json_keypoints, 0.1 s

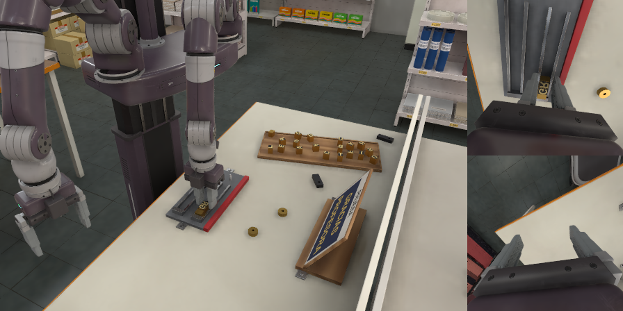R 294 -521 173, -1 1 -100, 0 100 1, 94. L 322 -151 39, 0 1 -100, 96 27 0, 29. Base. Camera 945 -686 751, -57 59 -57, 73 69 -2
{"right": {"points": [294.3, -522.1, 293.1, 293.6, -578.2, 172.7, 293.6, -464.2, 173.5]}, "left": {"points": [322.1, -151.8, 159.0, 345.3, -144.0, 39.0, 298.2, -157.3, 39.0]}, "base": [0.0, 0.0, 0.000]}

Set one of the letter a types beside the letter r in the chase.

{"right": {"points": [294.3, -522.0, 293.1, 293.6, -578.2, 172.7, 293.5, -464.2, 173.5]}, "left": {"points": [322.2, -148.7, 175.1, 345.4, -141.1, 55.1, 298.3, -154.3, 55.1]}}
